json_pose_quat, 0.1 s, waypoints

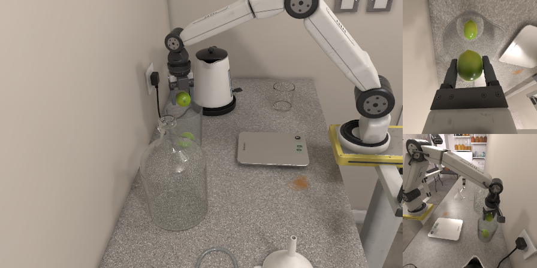R 634 -81 186, 0 0 -100, -92 -39 0, 45. Camera 430 843 720, 13 -80 -58, -99 -13 -5
{"arm": {"position": [0.634, -0.081, 0.186], "rotation": [0.001, -0.833, 0.553, 0.002], "gripper": 0.045}}

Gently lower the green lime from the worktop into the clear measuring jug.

{"arm": {"position": [0.632, -0.081, 0.180], "rotation": [0.001, -0.835, 0.550, -0.001], "gripper": 0.043}}
